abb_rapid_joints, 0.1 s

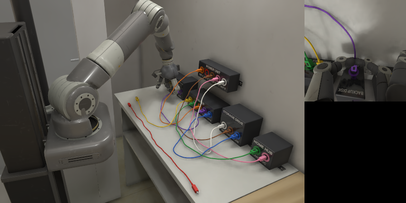R joints -31 55 28 76 -58 67 -48, 545 469 42, 15 -8 -99, -17 98 -10, 0, tips 0 -12 158, 30 124 157, 0 8 161, -30 127 155. Torso joints 704. Camera 123 -699 648, 22 85 -47, 97 -25 0
MoveAbsJ [-30.6,54.6,28.4,76.3,-57.6,66.8,-47.8], vmax, fine, tool0;
g_MoveTo 0.0;
Set_thumb [0.0,-11.8,157.8];
Set_index [30.3,124.5,157.2];
Set_middle [0.0,7.5,160.7];
Set_ring [-30.3,126.6,155.2];
Set_torso [703.8];

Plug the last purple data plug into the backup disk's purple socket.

MoveAbsJ [-30.4,55.0,28.5,75.4,-57.9,66.7,-49.6], vmax, fine, tool0;
Set_thumb [0.0,6.6,144.7];
Set_index [30.3,126.0,155.7];
Set_middle [0.0,-22.6,136.5];
Set_ring [-30.3,125.7,156.0];
